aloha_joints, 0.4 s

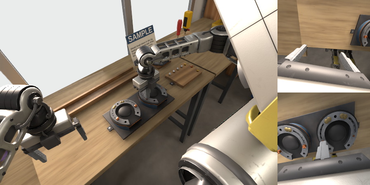R joints 89 17 -93 89 -91 87 -115, 448 -24 75, 0 0 -100, 12 -99 0, 0. L joints 98 78 -86 117 -83 100 -142, 361 344 166, -1 0 -100, -3 -100 0, 110. Torso joints 404. Base. Camera 62 246 582, 60 -35 -72, -56 -83 -6
[1.716, 1.358, -1.497, 2.038, -1.442, 1.753, -2.480, 1.00, 1.558, 0.299, -1.630, 1.556, -1.582, 1.511, -2.007, 0.00, 0.404, 0.000, 0.000, 0.000]

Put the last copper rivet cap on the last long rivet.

[1.717, 1.357, -1.496, 2.039, -1.441, 1.754, -2.478, 1.00, 1.597, 0.455, -1.600, 1.624, -1.548, 1.554, -2.065, 0.18, 0.405, 0.000, 0.000, -0.001]
